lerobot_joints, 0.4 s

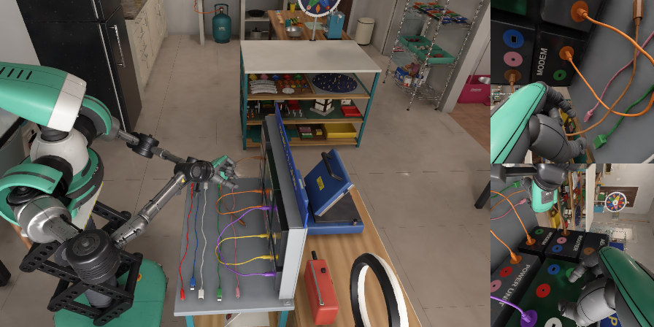R joints 100 47 -88 106 73 -37 -39, 592 -40 1084, 76 1 -65, -1 100 0, 17, tips 15 25 125, 15 70 126, 7 44 74, -10 40 66, -21 39 60. L joints 40 27 -47 103 -6 -98 27, 536 200 868, 1 57 -82, -100 1 0, 20, tips 15 -22 124, 16 -71 126, 7 -44 74, -10 -40 66, -21 -39 60. Torso joints 263. Base. Camera 568 -888 1840, 5 78 -62, 100 -5 2
{"right_j1.pos": 100.1, "right_j2.pos": 46.5, "right_j3.pos": -88.5, "right_j4.pos": 105.9, "right_j5.pos": 73.2, "right_j6.pos": -37.1, "right_j7.pos": -38.5, "right_grip.pos": 18, "right_thumb_x.pos": 15.2, "right_thumb_y.pos": 24.8, "right_thumb_z.pos": 124.5, "right_index_x.pos": 14.8, "right_index_y.pos": 70.1, "right_index_z.pos": 126.1, "right_middle_x.pos": 6.6, "right_middle_y.pos": 43.8, "right_middle_z.pos": 74.1, "right_ring_x.pos": -9.7, "right_ring_y.pos": 40.0, "right_ring_z.pos": 65.8, "right_little_x.pos": -21.1, "right_little_y.pos": 39.3, "right_little_z.pos": 59.5, "left_j1.pos": 39.9, "left_j2.pos": 27.2, "left_j3.pos": -47.2, "left_j4.pos": 103.2, "left_j5.pos": -5.9, "left_j6.pos": -97.5, "left_j7.pos": 26.8, "left_grip.pos": 21, "left_thumb_x.pos": 15.2, "left_thumb_y.pos": -22.1, "left_thumb_z.pos": 124.1, "left_index_x.pos": 15.5, "left_index_y.pos": -70.9, "left_index_z.pos": 125.6, "left_middle_x.pos": 6.6, "left_middle_y.pos": -43.5, "left_middle_z.pos": 74.2, "left_ring_x.pos": -9.8, "left_ring_y.pos": -40.0, "left_ring_z.pos": 66.0, "left_little_x.pos": -21.0, "left_little_y.pos": -38.7, "left_little_z.pos": 60.0, "t1.pos": 262.9, "forward.pos": 0.0, "left.pos": 0.0, "turn_left.pos": 0.0}

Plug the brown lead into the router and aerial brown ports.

{"right_j1.pos": 99.9, "right_j2.pos": 46.5, "right_j3.pos": -88.6, "right_j4.pos": 106.0, "right_j5.pos": 72.8, "right_j6.pos": -36.9, "right_j7.pos": -38.3, "right_grip.pos": 18, "right_thumb_x.pos": 14.9, "right_thumb_y.pos": 24.4, "right_thumb_z.pos": 124.1, "right_index_x.pos": 15.1, "right_index_y.pos": 70.3, "right_index_z.pos": 126.0, "right_middle_x.pos": 6.6, "right_middle_y.pos": 43.8, "right_middle_z.pos": 74.2, "right_ring_x.pos": -9.8, "right_ring_y.pos": 40.0, "right_ring_z.pos": 64.9, "right_little_x.pos": -21.7, "right_little_y.pos": 39.2, "right_little_z.pos": 58.9, "left_j1.pos": 39.8, "left_j2.pos": 26.5, "left_j3.pos": -47.4, "left_j4.pos": 101.7, "left_j5.pos": -6.5, "left_j6.pos": -97.7, "left_j7.pos": 27.7, "left_grip.pos": 21, "left_thumb_x.pos": 15.5, "left_thumb_y.pos": -22.0, "left_thumb_z.pos": 124.1, "left_index_x.pos": 15.5, "left_index_y.pos": -71.0, "left_index_z.pos": 125.6, "left_middle_x.pos": 6.6, "left_middle_y.pos": -43.5, "left_middle_z.pos": 74.3, "left_ring_x.pos": -9.8, "left_ring_y.pos": -40.1, "left_ring_z.pos": 66.1, "left_little_x.pos": -20.7, "left_little_y.pos": -38.6, "left_little_z.pos": 59.9, "t1.pos": 262.9, "forward.pos": 0.0, "left.pos": 0.0, "turn_left.pos": 0.0}
